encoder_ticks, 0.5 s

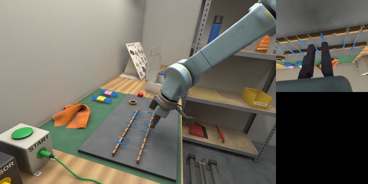R joints 14 14 -3 124 3 30 -36, 479 -115 71, 29 -2 -96, -2 100 -3, 14. Torso joints 373. Base. Camera 451 318 364, 20 -90 -39, -96 -25 10
2210,2206,2010,3461,2086,2387,1642,14,373,0,0,2048

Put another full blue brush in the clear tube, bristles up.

2246,2210,2046,3493,2175,2313,1612,14,373,0,0,2048
